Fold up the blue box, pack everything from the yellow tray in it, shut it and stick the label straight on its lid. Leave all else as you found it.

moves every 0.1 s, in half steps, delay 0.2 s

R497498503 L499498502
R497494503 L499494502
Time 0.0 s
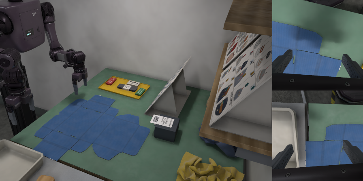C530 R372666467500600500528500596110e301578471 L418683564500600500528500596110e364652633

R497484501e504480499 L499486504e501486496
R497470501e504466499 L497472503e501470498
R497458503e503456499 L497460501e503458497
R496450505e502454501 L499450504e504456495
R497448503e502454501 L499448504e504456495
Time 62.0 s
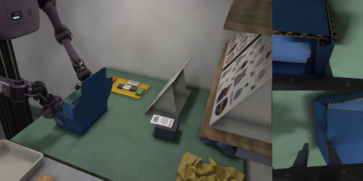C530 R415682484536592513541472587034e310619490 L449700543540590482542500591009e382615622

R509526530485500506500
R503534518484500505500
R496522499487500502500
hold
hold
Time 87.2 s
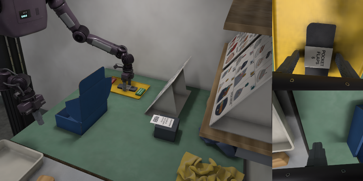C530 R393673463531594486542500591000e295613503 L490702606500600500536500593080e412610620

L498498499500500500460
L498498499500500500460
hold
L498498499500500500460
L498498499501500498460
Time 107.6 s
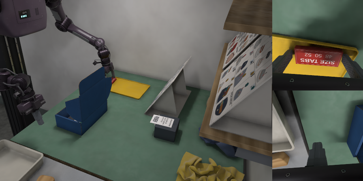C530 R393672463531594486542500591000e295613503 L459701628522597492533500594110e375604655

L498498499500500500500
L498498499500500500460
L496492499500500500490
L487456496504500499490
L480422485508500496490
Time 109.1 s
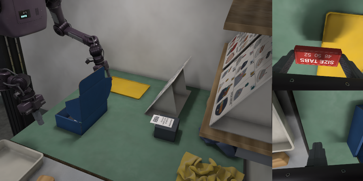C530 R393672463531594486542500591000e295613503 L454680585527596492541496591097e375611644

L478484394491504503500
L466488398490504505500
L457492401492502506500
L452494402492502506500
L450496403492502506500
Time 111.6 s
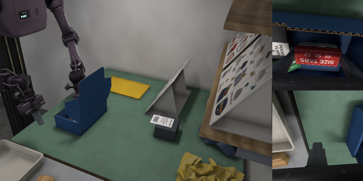C530 R393673463531594486542500591000e295613503 L434696526522597489542500591097e395618615

L485488506
L478498510
L483512507
L492520504
L497518501
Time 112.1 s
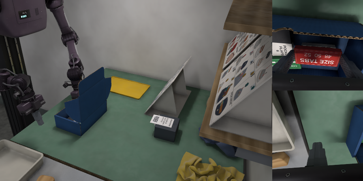C530 R393673463531594486542500591000e295613503 L430695527522597490542500591097e394618617

L497510501
L499504502
hold
hold
L499498502500500500514
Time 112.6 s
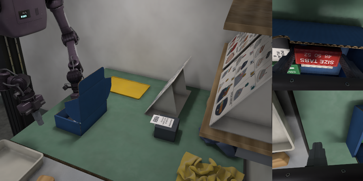C530 R393673463531594486542500591000e295613503 L430697527522597490542500591097e394618616

L499498502500500500510
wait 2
R502500507500500500540 L497492503
R520502536 L499458504
R539506568 L502420507
R547506581498500499500 L512410521
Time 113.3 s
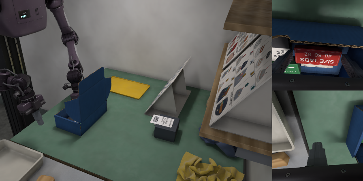C530 R394673464531594486542500591000e295613502 L430696528522597490542500591107e393618617

R546508583 L522418535498500499460
R545518580 L527440539487506500460
R542532571 L528462537477512499460
R532554542 L528474537473516498500
R520572515 L530476535472518497500e452496524
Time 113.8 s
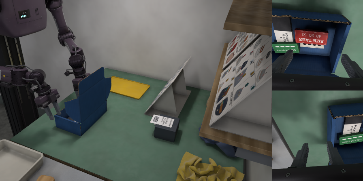C530 R407677485531594485542500591040e302614486 L435675534521596482545506589107e381618625

R512568502 L532476538470518494460e467492523
R507548498501500498460 L537476542472518491460e480492527
R502524501 L546474547475518485460
L553472551480516479460
L556472554490512473460
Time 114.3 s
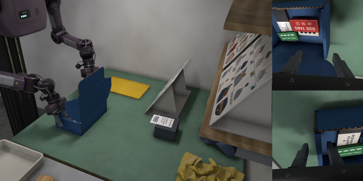C530 R412693488531594485542500591040e308615485 L446668546522585452562526574050e373616633

L558472553498506468465
L561474537504498468500
L563478514508494469500
L566482484507496473500
L564488465503500480500
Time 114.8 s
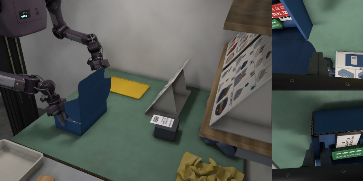C530 R412693488531594485542500591009e308615485 L462662557540576449570510570000e374612642

L540494473500500487500
L511498491
hold
hold
R498500499
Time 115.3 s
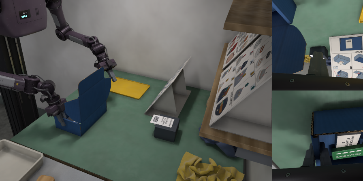C530 R412693488531594486542500591009e308615485 L473660552550571450571500571000e379614639

R500502500
hold
hold
L492498485
L484498472
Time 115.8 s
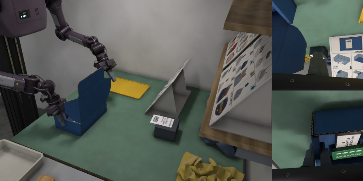C530 R412693488531594485542500591009e308615485 L472660552550571450571500571000e379614639

L480498479
L477498494
L467500504
L456500506
L445500501
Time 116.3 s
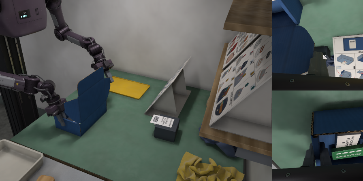C530 R412693488531594485543500590009e308615485 L467659549551571451570500571000e376614639

L437500492
L437500479
L443498468
L451498458
L461500451
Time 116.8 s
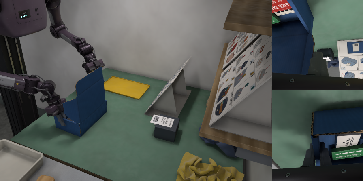C530 R412693488531594485543500590009e308615485 L453659546550571451570499571000e367612642

L477500444
L487500443
L494500462
L498498487
L495498528
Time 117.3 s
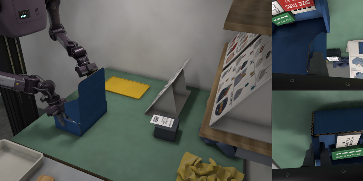C530 R412693488531594485543500590009e308615485 L447660533550571451570499571000e368615635

L496498562
L515498581
L531496578498500499540
L505476535490502492540
L469456492484504484540
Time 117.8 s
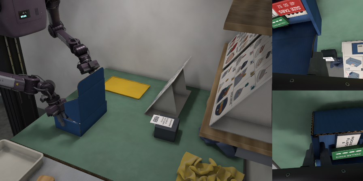C530 R412693488531594485543500590009e308615485 L451659549551570449571500571000e365610645

L461456479490510478540
L472470484500516475540
L483480488507520473540
L486482491511520472540
L486482491511520472540
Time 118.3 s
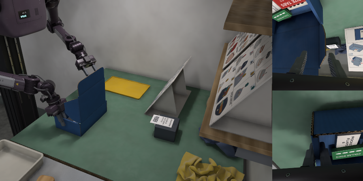C530 R412693488532594485543500591009e309616485 L443650545557556440578485560068e361605651

L485482489511520472535
L485484487512518470500
L487484487512518470500
L489484488512516470500
L490482486512516470500
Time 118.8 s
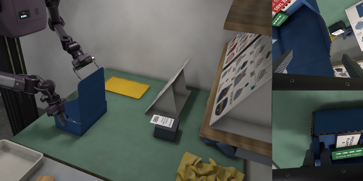C530 R412693488532594485542500591009e308615485 L440646542559548436580460544110e363603654

L490484484512516470500
L493484483512516470500
L495484484512516470500
L497484482513514468500
L498486480513512468500
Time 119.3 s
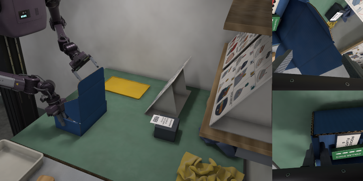C530 R412693488532594485542500591009e308615485 L438641538562539432570433525110e365603654

L498488480515512469500
L503488480518512472500
L505488478520512473500
L505488478521512473500
L505490478523512476500
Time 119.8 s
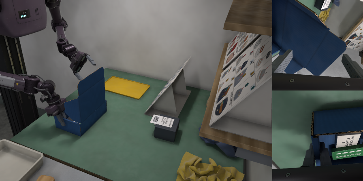C530 R412693488532594485542500591009e308615485 L439638532564532430550413506110e369606651

L511490478523512476500
L521490475518510478500
L549492466511506487500
L569494458
L549494472
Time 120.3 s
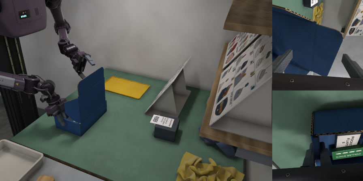C530 R412693488532594485542500591009e308615485 L446636525563532429531406486110e376610645

L515498492
hold
hold
hold
hold
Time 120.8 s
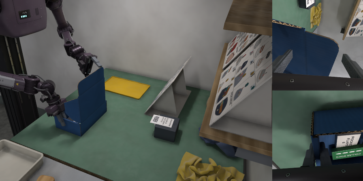C530 R412693488532594485542500591009e308615485 L452635521563532429531406485110e380612641

L497514503
L494528504
L485526508
L475514513
L465514518
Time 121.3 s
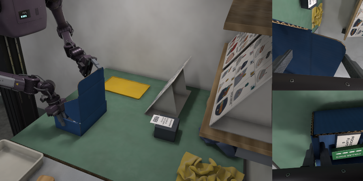C530 R412693488531594485542500591009e308615485 L451639522563531429531406486110e379612642

L458520520
L452532524
L449548525
L454566523
L462584519
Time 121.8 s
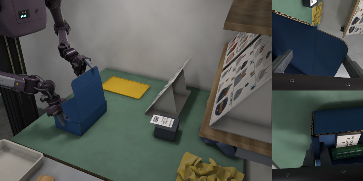C530 R412693488531594486542500591009e309616485 L438643527564527428528405489110e373609647

L480574508
L491564503
L503558499
L510564495
L525558489
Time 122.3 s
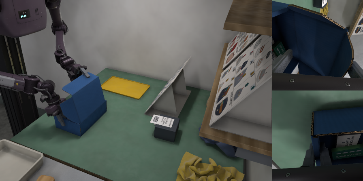C530 R412693488532594485542500591009e309615485 L435659529564529429529405487110e370610645

L532552485
L537536485
L535524484
L522512490
R498502499501500503521
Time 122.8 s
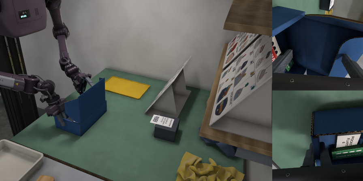C530 R412693488532594485542500591009e308615485 L444670525563531429530406486110e374614637

R498504499 L480492510
L458478520
L453460522
L460448525
R500500500500500500500 L475456549503498499500e479466550
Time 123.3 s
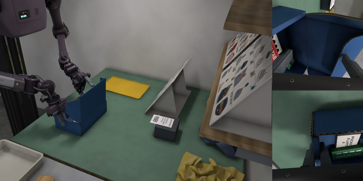C530 R411694488531594486542500591030e308616485 L436664529563532429531406485110e371612642

R497492503 L490472575506494500500
R489454507 L495484572516488503500
R480416508499500497540 L496488556524482504500
R474414496497502491540 L496488545528478505500
R474430483494504481540e453464451 L496488543530478506500
